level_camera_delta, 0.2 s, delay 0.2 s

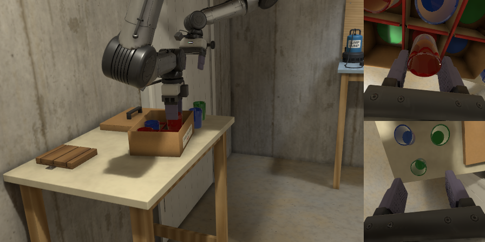R 26 212 1413, -13 95 -28, -91 0 41, 65. L -42 322 1140, -1 100 0, 21 0 98, 51. Base. Camera 426, -2 29 96, 100 5 0

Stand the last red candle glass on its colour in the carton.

R500500500 L500529500500500500515 B500500500
